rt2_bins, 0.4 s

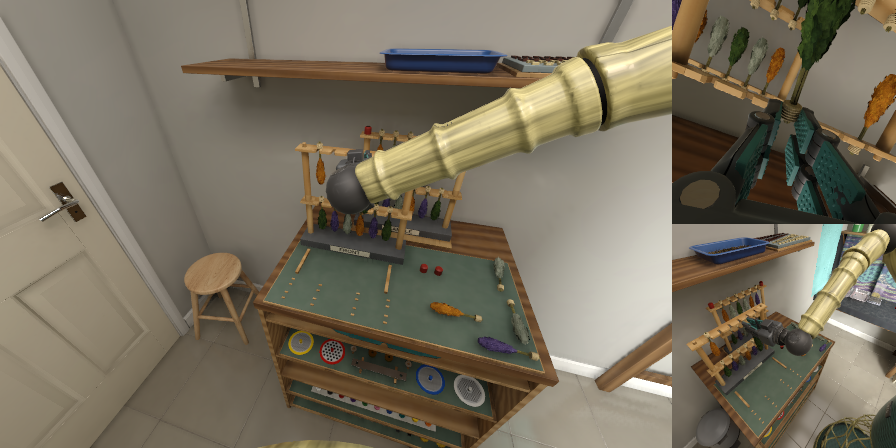R 771 90 372, 98 3 -18, -6 99 -14, 16. Camera 136 18 647, 78 17 -60, 21 -98 0

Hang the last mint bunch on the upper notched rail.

0 147 161 146 153 99 109 222
